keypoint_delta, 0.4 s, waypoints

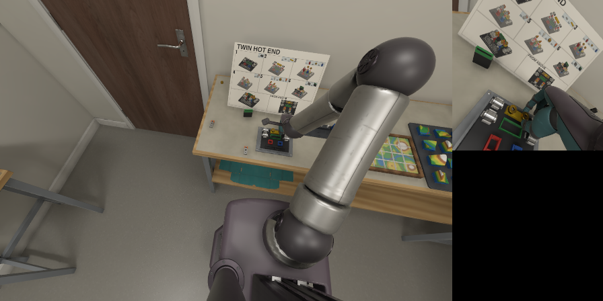R 260 750 504, 2 100 5, 25 -5 97, 3, tips 11 34 124, 17 60 126, 6 44 74, -10 40 65, -21 40 59. Base. Camera 791, 0 88 47, 100 0 0

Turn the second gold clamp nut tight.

R500500500499500494502499505t505495500i497505500m500500500r500500499l500500500 B500500500
